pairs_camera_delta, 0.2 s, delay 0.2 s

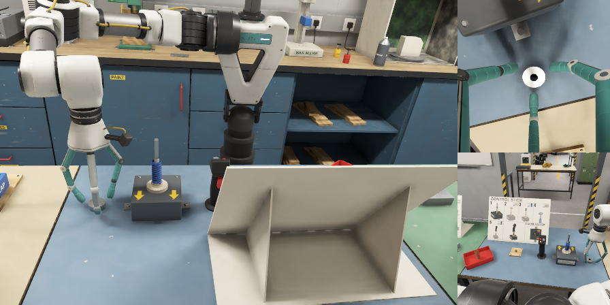R -304 109 805, -8 87 48, -63 33 -70, 55, tips 0 -34 200, 30 17 200, -30 17 200. Base. Camera 526, 8 -87 -48

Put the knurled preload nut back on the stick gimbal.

position x=-1 y=+6 z=+3 rotation rx=-0.1 ry=+0.1 rz=-0.1 grip=-4 thumb thumb_x=+0 thumb_y=+3 thumb_z=+0 index index_x=-3 index_y=-1 index_z=+0 middle middle_x=+3 middle_y=-2 middle_z=+0 | base forward=+0 left=+0 turn_left=+0.0
